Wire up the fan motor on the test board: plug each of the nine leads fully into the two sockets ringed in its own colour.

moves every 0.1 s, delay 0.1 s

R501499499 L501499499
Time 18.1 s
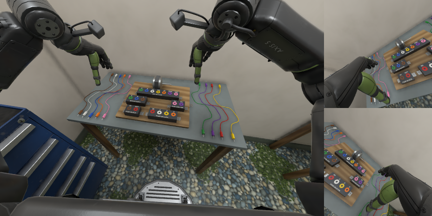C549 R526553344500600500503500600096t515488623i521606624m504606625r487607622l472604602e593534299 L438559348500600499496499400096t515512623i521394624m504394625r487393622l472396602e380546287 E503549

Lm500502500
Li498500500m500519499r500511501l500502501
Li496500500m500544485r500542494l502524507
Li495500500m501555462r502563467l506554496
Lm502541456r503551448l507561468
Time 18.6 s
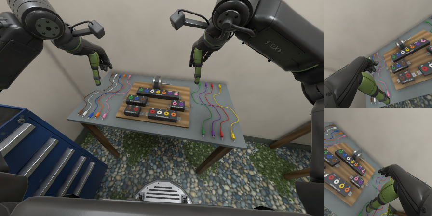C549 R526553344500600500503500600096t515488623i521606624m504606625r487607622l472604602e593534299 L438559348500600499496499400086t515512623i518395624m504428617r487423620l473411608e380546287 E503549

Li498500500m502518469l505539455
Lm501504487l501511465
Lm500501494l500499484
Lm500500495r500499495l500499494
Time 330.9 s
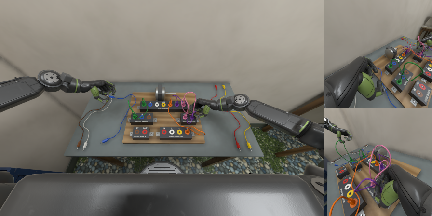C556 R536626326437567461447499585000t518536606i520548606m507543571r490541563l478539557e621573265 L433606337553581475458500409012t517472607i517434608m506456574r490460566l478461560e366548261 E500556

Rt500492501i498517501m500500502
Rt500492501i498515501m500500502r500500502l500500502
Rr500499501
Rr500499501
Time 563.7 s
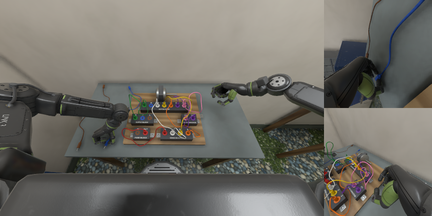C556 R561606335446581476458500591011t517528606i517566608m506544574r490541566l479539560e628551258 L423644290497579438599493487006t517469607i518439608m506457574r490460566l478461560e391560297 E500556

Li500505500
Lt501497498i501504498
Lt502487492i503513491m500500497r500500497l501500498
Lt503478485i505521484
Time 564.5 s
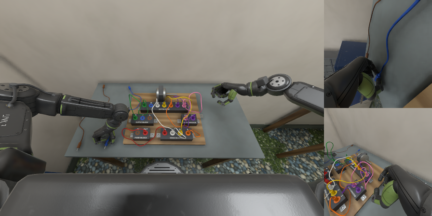C556 R561606335446581475458500591011t517528606i517566608m506544574r490541566l479539560e628551258 L423644290498579438599493487001t518466606i519443607m506457570r490460562l479460557e391560297 E500556

Lm500500497r500500497l500500498
Lm500500497l500499498
Lm500500497r500499497l500499498
hold
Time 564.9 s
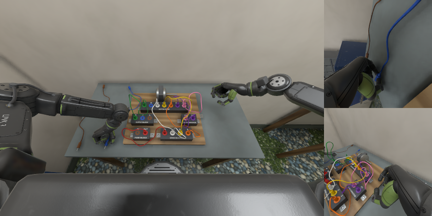C556 R561606335446581475458500591011t517528606i517566608m506544574r490541566l479539560e628551258 L423644290497579438599493487001t518466607i519443608m506457566r490460559l479460554e391560297 E500556

Lm500499498l500499498
L499498499
L499494499r499499499
L497487501500501500500t502477483i505522484m500499499l500499499
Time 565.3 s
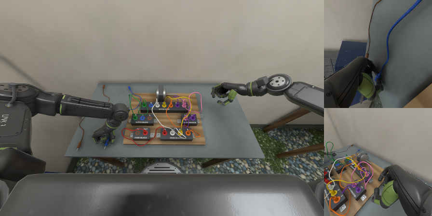C556 R561606335446581475458500591011t517528606i517566608m506544574r490541566l479539560e628551258 L423644290498579438599493487002t518466607i519443608m506456563r490459557l478459552e391560297 E500556

L496479505501502500500t502481487i504518488m500499498r500499498l500499498
L494470510504504500500t501485490i503514491m500499498r500499498
L493464515506505499500t500488492i502512493
L493461521508507499500r500499500
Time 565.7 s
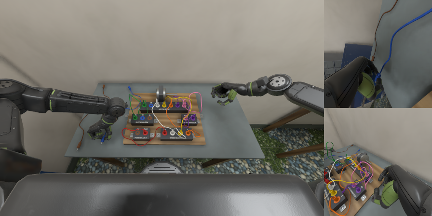C556 R561606335446581475458500591011t517528606i517566608m506544574r490541566l479539560e628551258 L421634294495581442598493483002t518466607i519443608m506454562r490458555l478458550e388555296 E500556

L495459527511509499500t500488493m500500501l500500501e493468494
L500459530514510498500e497462496
L504461532515511497500e498467495
L509463533515512495500t505490495e499474494
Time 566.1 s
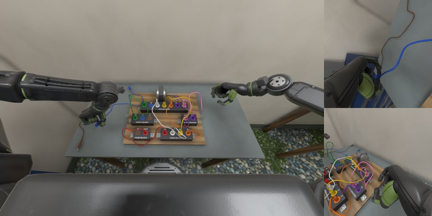C556 R561606335446581475458500591011t517528606i517566608m506544574r490541566l479539560e628551258 L420616307491591459595495468000t515464605i527446607m506454562r490457555l478458550e385541293 E500556

L513463533516513494500e498479493
L516464532517515493500
L519467531517516492500
L523471527516517491500t505490495i494511492
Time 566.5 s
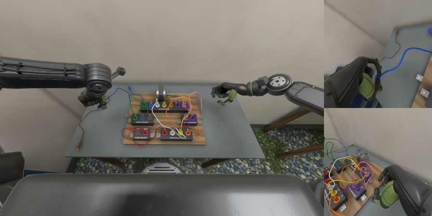C556 R561606335446581475458500591011t517528606i517566608m506544574r490541566l479539560e628551258 L426601323494598483585497448000t516464605i527446608m506454562r490457555l478458551e384531289 E500556

L526474523515518490500t506489494i495512491
L530478520514520489500
L533482517512521488500t505487493
L534484514511522487500t502484491i503515490
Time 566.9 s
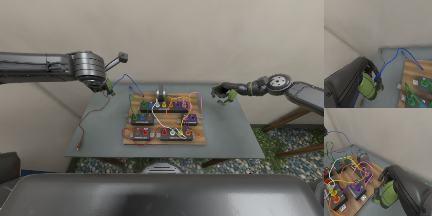C556 R561606335446581475458500591011t517528606i517566608m506544574r490541566l479539560e628551258 L439591334508600505566499425001t521465606i519444608m506454562r490457555l478458551e382529286 E500556

L534486514510522486500t501482489i504516489
L533490513508522486500t501479488i504518487
L532494511507523486500t501477485i505521484
L529501509505524486500t501476484i505522483
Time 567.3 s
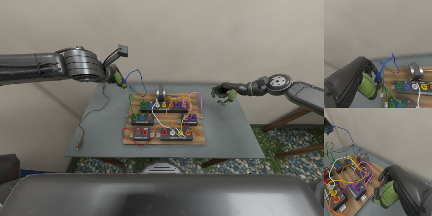C556 R561606335446581476458500591011t517528606i517566608m506544574r490541566l479539560e628551258 L455585341530595512537500407001t522465606i519444607m506454562r490457555l478458551e379531284 E500556

L527507508503525487500
L525512506502525488500e497512499
L523516504501525488500
L521519503500524488500
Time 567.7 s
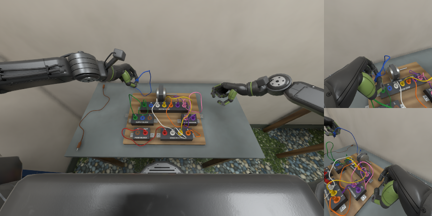C556 R561606335446581475458500591011t517528606i517566608m506544574r490541566l479539560e628551258 L469588345550587501500501400000t522464606i519444607m506454562r490457555l478458551e377537283 E500556

L518522503499522489500
L514522502498518491500
L510520502498514493500
L506515501499510494500t500479486i505521484
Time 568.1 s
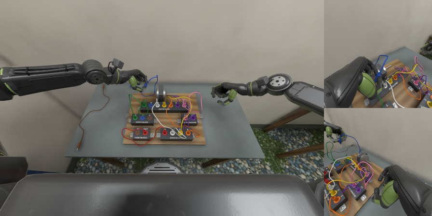C556 R561606335446581475458500591011t517528606i517566608m506544574r490541566l479539560e628551258 L477597345559579482470501405000t522464606i519444608m506454562r490457555l478458551e380542287 E500556

L503510500500506496500t499483490i504517488m500500499r499499499l500500499
L501505499500503498500t498487493i503514491m500500498
Lt498490495i503511493m500500499e501501502
Ll501500500
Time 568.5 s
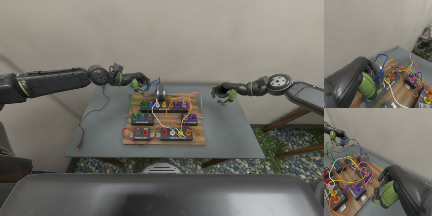C556 R561606335446581476458500591011t517528606i517566608m506544574r490541566l479539560e628551257 L478601345561575476462502408001t521465606i519444608m506454561r489456555l477457550e381548289 E500556

Lm500500501r500500501
hold
hold
hold
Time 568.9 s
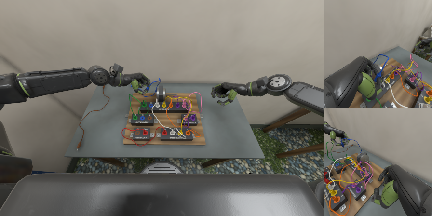C556 R561607335446581475458500591011t517528606i517566608m506544574r490541566l479539560e628551258 L478602345561575476462502408001t520465606i519444608m506454562r490456555l478457550e381547289 E500556

hold
hold
hold
L500503499500501497500
L501507499500503494500
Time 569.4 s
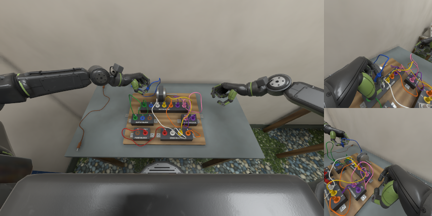C556 R561607335446581475458500591011t517528606i517566608m506544574r490541566l479539560e628551258 L478602345561575476462502408002t520465606i519444608m506454562r490456555l478457550e381547289 E500556

L502514499500505490500
L502518500500506486500
L502521500499507484500t499488494i503513491m500501501l500501501
L503521500499508483500t499489495i503512492
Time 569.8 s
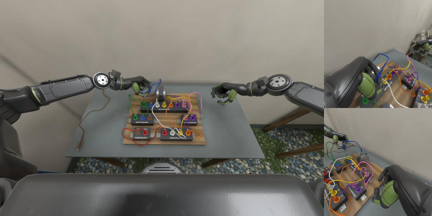C556 R561607335446581476458500591011t517528606i517566608m506544574r490541566l479539560e628551258 L480607345570566472456507410002t520465606i519444608m506454562r490456555l478457550e381562287 E500556

L503521499499508485500
L502522499499506488500
L502523499500504492500
L501522498t499489494e514526495
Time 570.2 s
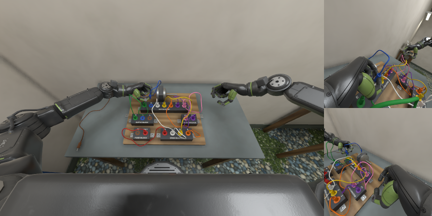C556 R561607335446581476458500591011t517528606i517566608m506544574r490541566l479539560e628551258 L481616345579549462449516415001t519466606i519444608m506455563r490456556l477458551e388582284 E500556

L500517498500500499500e510520494
L499511499e507512497
L499505499
hold
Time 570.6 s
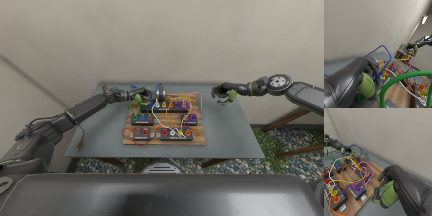C556 R561606335446581475458500591011t517528606i517566608m506544574r490541566l479539560e628551258 L482624345580546461449518416001t518466606i519444608m506455563r490456556l477458551e392590282 E500556

hold
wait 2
L499500499499500500500
L499503499498500501500
L499504499497500502500
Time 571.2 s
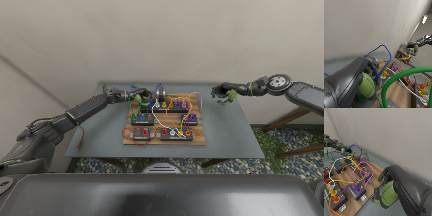C556 R561606335446581475458500591011t517528606i517566608m506544574r490541566l479539560e628551258 L481625345580546461449517416001t518466606i519444608m506455563r490456556l477458551e392591282 E500556

L499504499496500502500t501487493i503512493
L499504499496500502500
L499504499
L499504499
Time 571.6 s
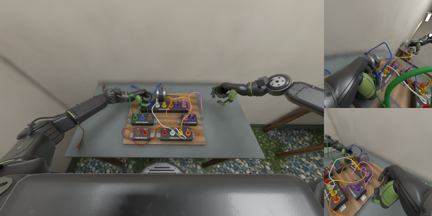C556 R561606335446581475458500591011t517528606i517566608m506544574r490541566l479539560e628551258 L481627345578546458449511415001t518466606i518444608m506455563r490456556l477458551e393590283 E500556

L499503499
L499502499
L499501499
L499501499
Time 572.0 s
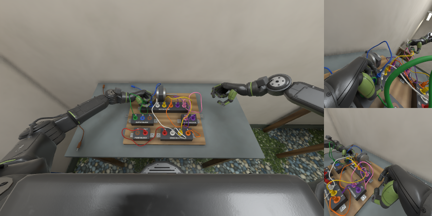C556 R561606335446581475458500591011t517528606i517566608m506544574r490541566l479539560e628551258 L481629345578546458449510415001t519466606i519444608m506455563r490456556l477458551e393591283 E500556

L499502500501500501500
L499502500502500503500
L499501500502500503500t500486493i503514492
Lt500483491i503516490
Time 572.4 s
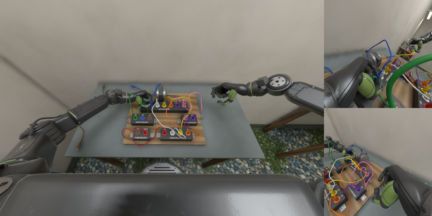C556 R561606335446581476458500591011t517528606i517566608m506544574r490541566l479539560e628551258 L481630345577548459448511415001t519466606i519444608m506455563r490456556l477458551e393591283 E500556

Lt501480489i504518488
L499499499499500499500t501478486i504520485
hold
hold
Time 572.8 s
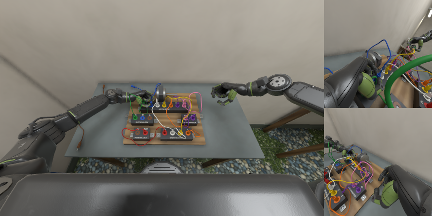C556 R561606335446581475458500591011t517528606i517566608m506544574r490541566l479539560e628551258 L481630345577549459448510415001t519465606i519444608m506455563r490456556l477458551e393590283 E500556

hold
hold
hold
L499501500503499504500t500482490i503517489m500499498r500500499l501499499
L498503500506499509500t500486493i502513492
